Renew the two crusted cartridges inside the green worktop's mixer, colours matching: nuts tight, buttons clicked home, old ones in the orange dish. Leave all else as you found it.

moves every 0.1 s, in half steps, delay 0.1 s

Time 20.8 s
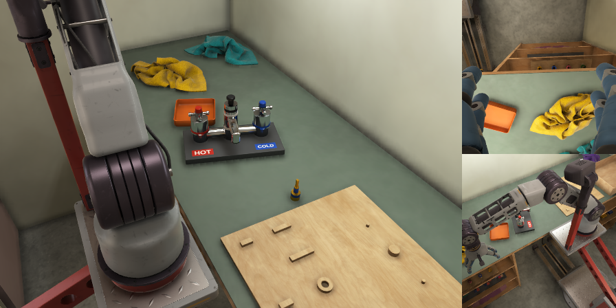C539 R386618519500600500457500590126t518426647i518574647m482574647r482426647e423541433

hold
R501500502
R504500502 B498500500
R509500504 B496500500
R512500504 B493500500
R514500508 B492500500
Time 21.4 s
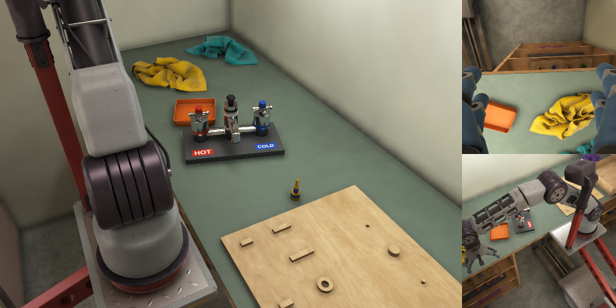C539 R386618519500600500456500590126t518426647i518574647m482574647r482426647e423541433

R517500508 B490500500
R521500511 B489500500
R524500511 B487500500
R525500513 B486500500
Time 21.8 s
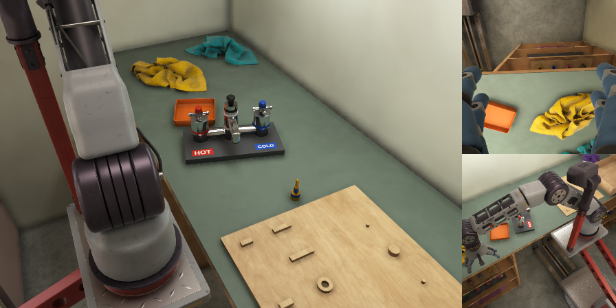C539 R386618519500600500456500590126t518426647i518574647m482574647r482426647e421541432

R527500514 B485500500
R527500514 B484500500
R530500514 B484500500
R530500514 B483500500
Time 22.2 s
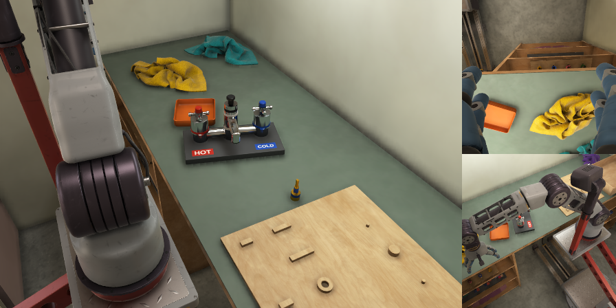C539 R386618519500600500456500590126t518426647i518574647m482574647r482426647e418542431

R530500514 B483500500
R527500514 B484499500
R528500515 B485499500
R526500515 B485500500
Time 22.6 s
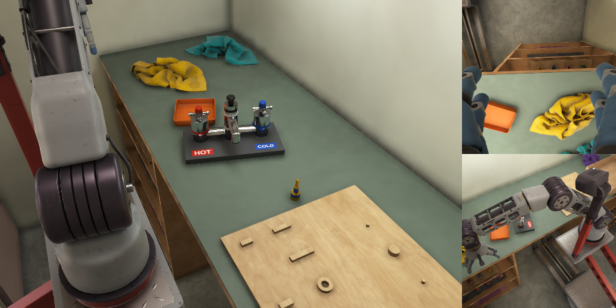C539 R386618519500600500456500590126t518426647i518574647m482574647r482426647e414542430

R522502512 B486501500
R522500510 B488500500
R520500509 B490499500
R516498507 B491500500
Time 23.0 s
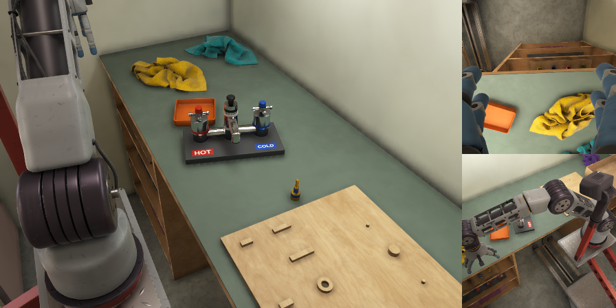C539 R386618519500600500457500590126t518426647i518574647m482574647r482426647e411544429

R511500507 B492501500
R510500505 B494500500
R507500503 B497499500
hold
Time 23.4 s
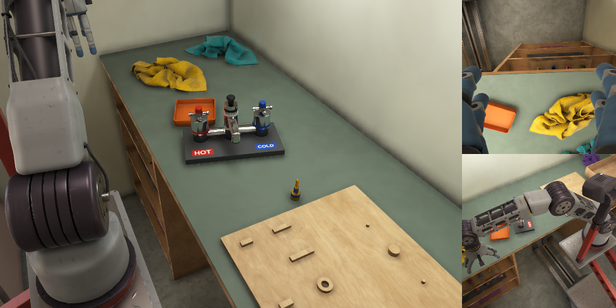C539 R386618519500600500456500590126t518426647i518574647m482574647r482426647e409544428

hold
R517500494500506500500t500502500i500499500m500499500r500501500
R536500490500512500500t500505500i500495500m500495500r500505500
R558500483500518500500t500508500i500492500m500492500r500508500
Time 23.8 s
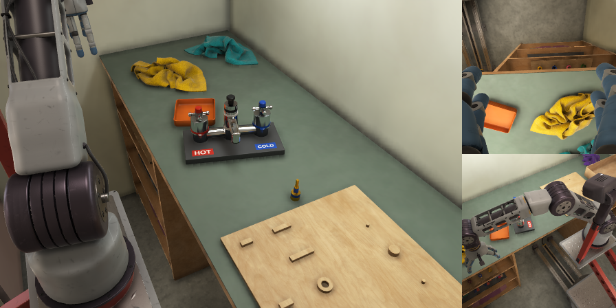C539 R387618518500600500458500591126t518427647i518573647m482573647r482427647e410544428

R566504478500522500500t500510500i500490500m500490500r500510500
R574502475500524500500t500510500i500490500m500490500r500510500
R572502476500526500500t500508500i500490500m500490500r500510500
R571502475500526500500t500506500i500489500m500489500r500511500
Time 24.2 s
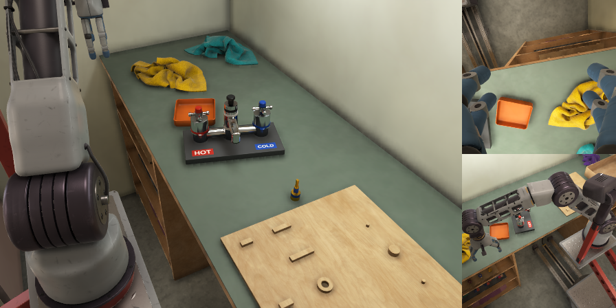C539 R401618514500600500472500596107t518438647i518562647m482562647r482438647e417537423

R572504472500526500500t500505500i500489500m500489500r500511500
R571504470500524500500t500505500i500489500m500489500r500511500
R571502470499524498500t500507500i500489500m500489500r500511500
R568502469499526498500t500508500i500489500m500489500r500511500
